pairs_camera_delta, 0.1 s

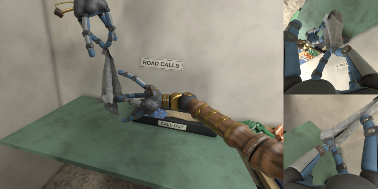R -86 15 646, -97 -6 25, 25 -34 91, 0, tips 0 -7 182, 116 0 177, 0 12 184, -116 0 177. L -150 -208 580, 28 82 49, -94 13 31, 0, tips 0 9 177, 116 0 177, 1 -11 176, -115 0 177. Base. Camera 485, 6 -93 -36

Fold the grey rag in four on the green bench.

R: position x=+2 y=-2 z=-3 rotation rx=-0.2 ry=+0.5 rz=-1.4 thumb thumb_x=+0 thumb_y=+17 thumb_z=-9 index index_x=+0 index_y=+0 index_z=+0 middle middle_x=+0 middle_y=-25 middle_z=-13 ring ring_x=+1 ring_y=+0 ring_z=+0 | L: position x=-3 y=+0 z=-1 rotation rx=-0.3 ry=+0.1 rz=+0.3 grip=-1 thumb thumb_x=+0 thumb_y=-8 thumb_z=-5 index index_x=+0 index_y=+0 index_z=+0 middle middle_x=+0 middle_y=+10 middle_z=-6 ring ring_x=+0 ring_y=+0 ring_z=+0 | base forward=+0 left=+0 turn_left=+0.0
